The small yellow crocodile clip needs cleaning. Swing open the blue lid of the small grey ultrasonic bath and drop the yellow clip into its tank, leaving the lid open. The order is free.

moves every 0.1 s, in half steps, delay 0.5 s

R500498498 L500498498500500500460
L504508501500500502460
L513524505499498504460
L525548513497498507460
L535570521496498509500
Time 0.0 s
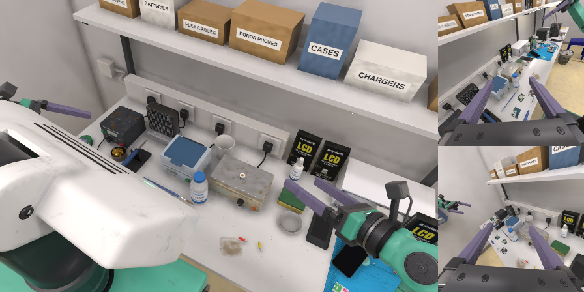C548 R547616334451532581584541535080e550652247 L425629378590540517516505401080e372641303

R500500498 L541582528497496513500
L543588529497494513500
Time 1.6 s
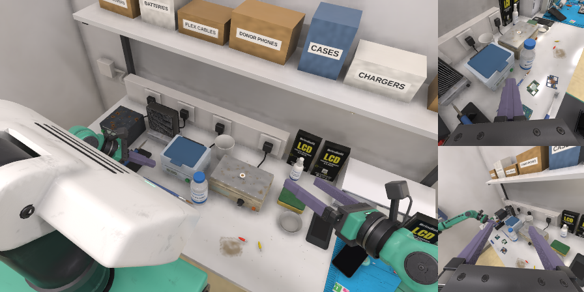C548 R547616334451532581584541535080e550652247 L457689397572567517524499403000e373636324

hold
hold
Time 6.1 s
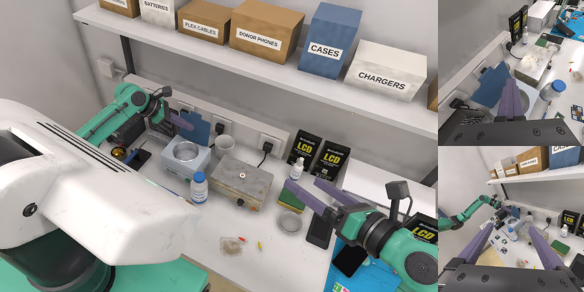C548 R547616334451532581584541535080e550652247 L486671420574566512514502401000e402641350

L559534422501526506500
L560536426501526506500
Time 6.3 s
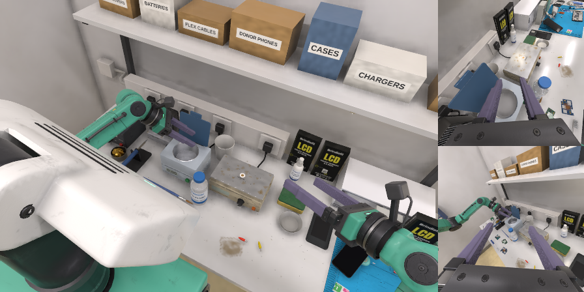C548 R547616334451532581584541535080e550652247 L488673410573569505505503400040e400642348

L560536428502526508500
L562536429502526508500
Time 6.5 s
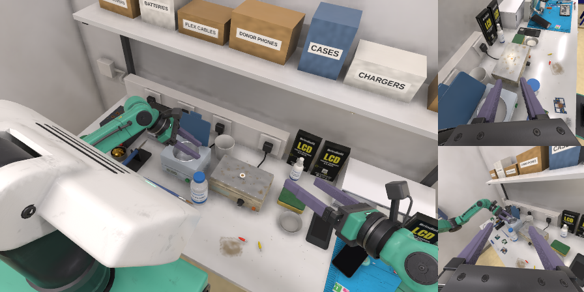C548 R547616334451532581584541535080e550652247 L494677400571571498494504400040e401644347

L563538431501526506500
L563540431501526506500
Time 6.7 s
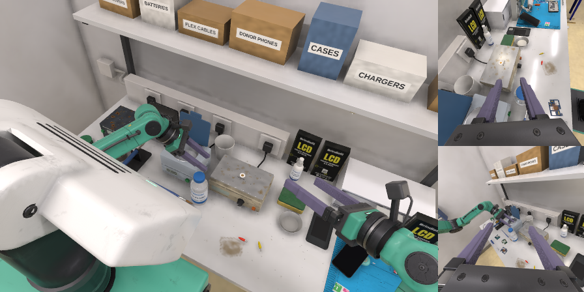C548 R547616334451532581584541535080e550652247 L502682389568573490482503402040e406647347

L561542433503524505500
L559542434503524505500
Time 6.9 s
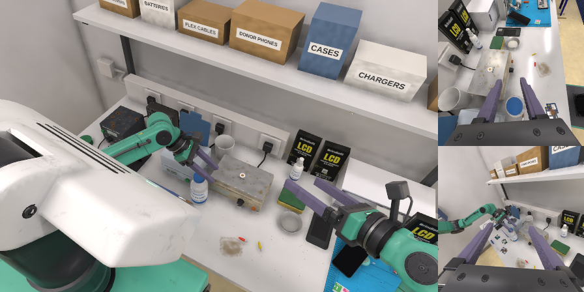C548 R547616334451532581584541535080e550652247 L507685383566574485474503403040e409648347

L557544434503524505500
L552544438501524506500
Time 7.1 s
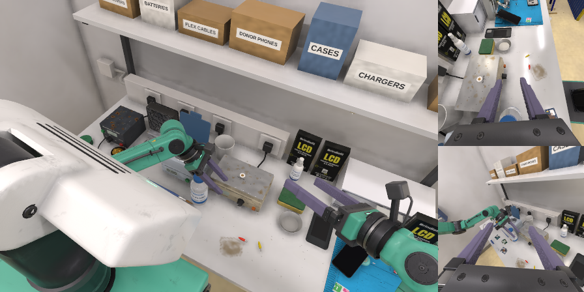C548 R547616334451532581584541535080e550652247 L514689375561576479464503407040e415649347

L541534452501520506500
L526524468503512503500
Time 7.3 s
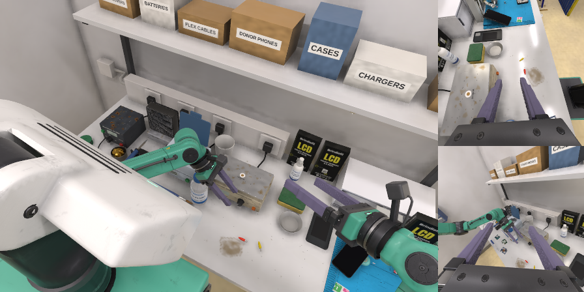C548 R547616334451532581584541535080e550652247 L521694368557578473455502411040e422650346

L509512484
hold
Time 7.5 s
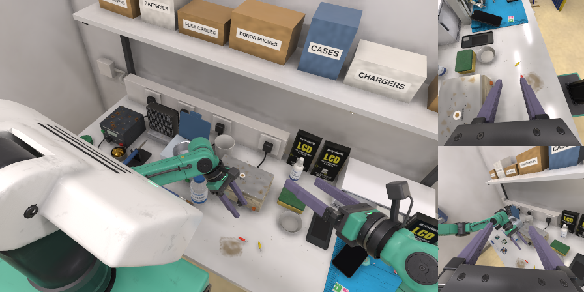C548 R547616334451532581584541535080e550652247 L530700359551580467444502417040e434650345

L496496499500500500500
hold
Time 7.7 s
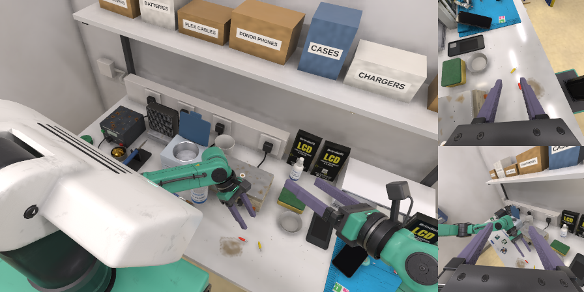C548 R547616334451532581584541535080e550652247 L535704353547580464439501421040e438650344

hold
L505510495
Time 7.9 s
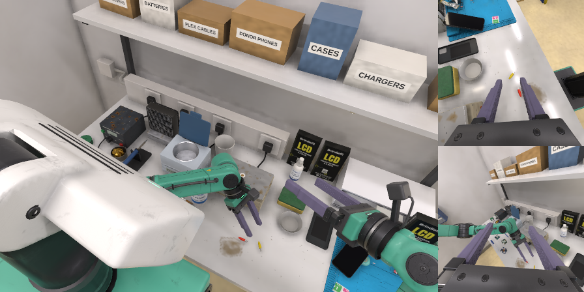C548 R548616334451532581584541535080e550652247 L538707350544582462434500425040e444649342

L510524490
L517540484
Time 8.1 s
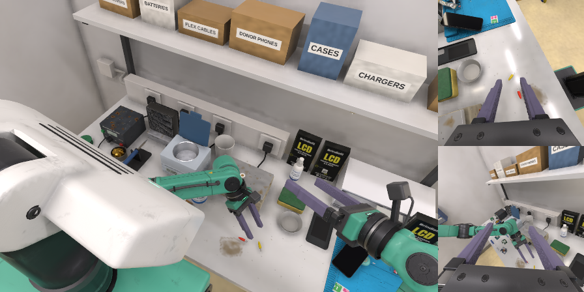C548 R547616334451532581584541535080e550652247 L538707349544582462434501425040e444649342

L522550481
L520550481
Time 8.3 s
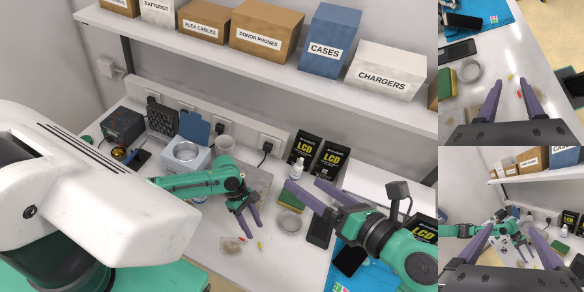C548 R547616334451532581584541535080e550652247 L538707349543582462434500425040e444649342

L515542486
L508528490
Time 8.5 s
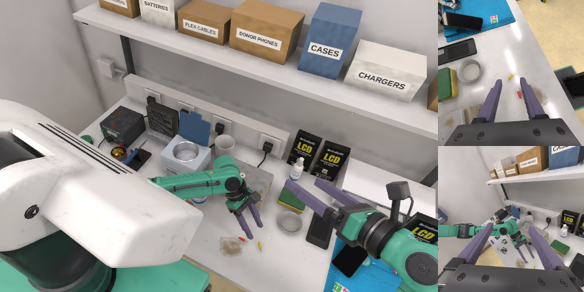C548 R547616334451532581584541535080e550652247 L539708349543582462434500425040e445649342

L503514493
hold
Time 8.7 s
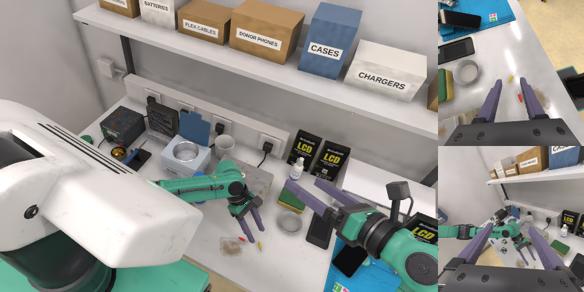C548 R547616334451532581584541535080e550652247 L541713347543582462434500425040e448649340

L498500498
L496500499500500500460
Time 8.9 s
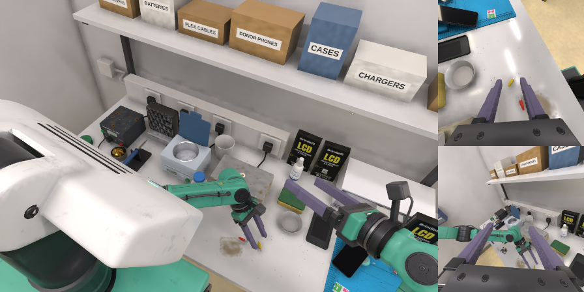C548 R547616334451532581584541535080e550652247 L544720345543582462434500425040e455647336

L498498498
hold
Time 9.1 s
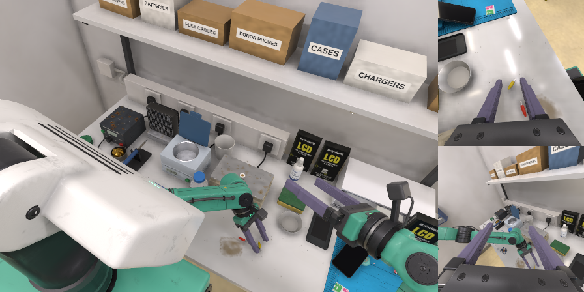C548 R547616334451532581584541535080e550652247 L545722344543582462434500425040e456647335

hold
hold
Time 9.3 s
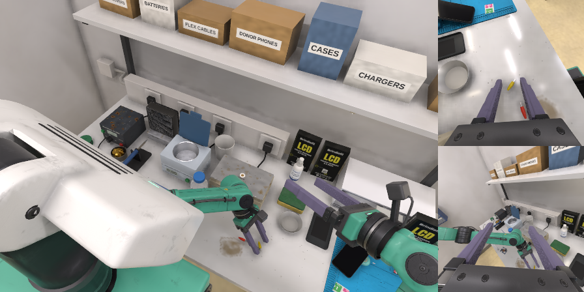C548 R547616334451532581584541535080e550652247 L545723344543582462434500425040e457647335

hold
L496496501
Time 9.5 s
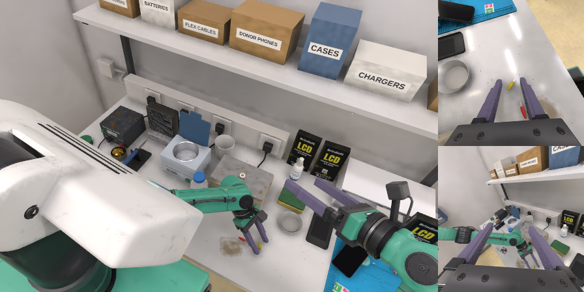C548 R547616334451532581584541535080e550652247 L545723344543582462434500425040e457647335

L496482501
L494466501
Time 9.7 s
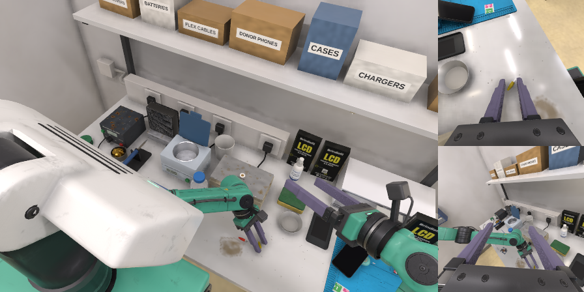C548 R547616334451532581584541535080e550652247 L545723344543582462434500425010e457647335

L493446504e470502523
L493432506e469498527
L493438504e480496521
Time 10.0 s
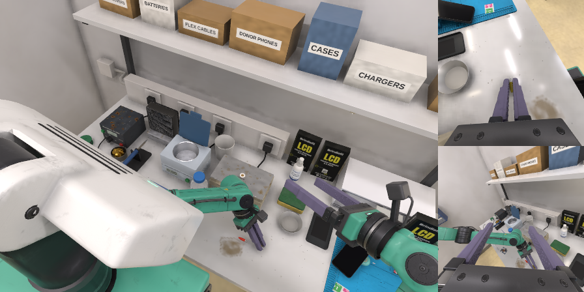C548 R547616334451532581584541535080e550652247 L545723344543582462434500425007e457647335

L495456503
L498476500
